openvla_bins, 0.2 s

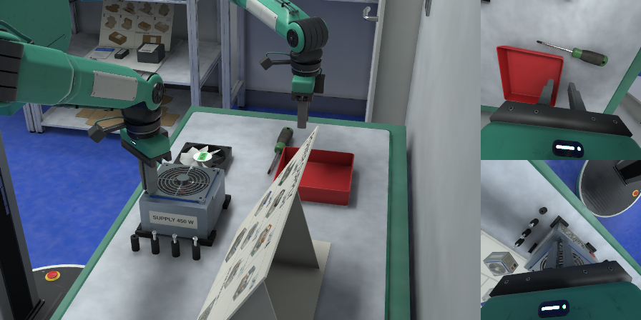R -182 50 1230, 2 86 52, -64 -39 67, 8. L 148 -96 1453, 1 86 51, 21 -50 84, 30. Base. Camera 795, 0 -86 -52

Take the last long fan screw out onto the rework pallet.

128 111 118 128 128 128 0 128 128 128 128 128 128 70 128 128 128
